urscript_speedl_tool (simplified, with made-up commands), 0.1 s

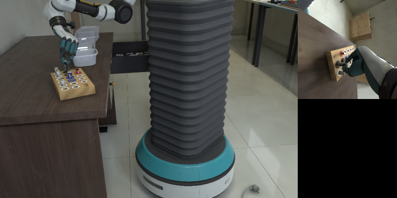R -346 330 1094, -23 88 -41, 87 -1 -49, 3, tips 17 34 124, 16 59 125, 7 44 66, -10 41 59, -22 40 53. Base. Camera 1141, -1 42 91, 100 3 0

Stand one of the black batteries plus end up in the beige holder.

speedl(in_tool([0.007, 0.004, 0.015, 0.00, 0.00, 0.00]), a=5)
rq_move(255)
set_thumb([0.000, 0.000, 0.000])
set_index([0.000, 0.000, 0.000])
set_middle([0.000, 0.000, 0.000])
set_ring([0.000, 0.000, 0.000])
set_little([0.000, 0.000, 0.000])
set_base([0.000, 0.000, 0.00])
